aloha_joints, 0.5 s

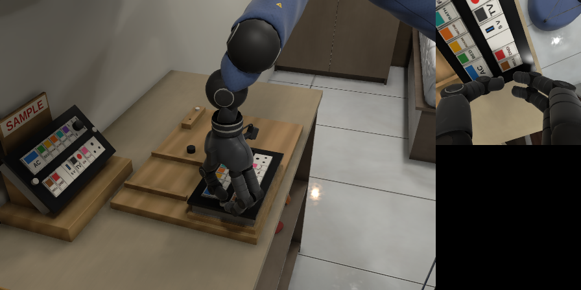R joints 122 5 -111 96 -68 30 39, 704 153 86, -2 1 -100, -79 61 2, 14, tips 0 -19 158, 15 17 160, -15 17 160. Torso joints 466. Base. Camera 587 876 697, 16 -83 -54, -98 -18 -1
[2.123, 0.082, -1.944, 1.682, -1.182, 0.525, 0.680, 0.09, 0.000, -0.019, 0.158, 0.015, 0.017, 0.160, -0.015, 0.017, 0.160, 0.466, 0.000, 0.000, 0.000]

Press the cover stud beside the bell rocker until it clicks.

[2.108, 0.077, -1.963, 1.688, -1.157, 0.507, 0.691, 0.09, 0.000, -0.019, 0.159, 0.015, 0.017, 0.161, -0.015, 0.018, 0.160, 0.466, 0.000, 0.000, 0.000]
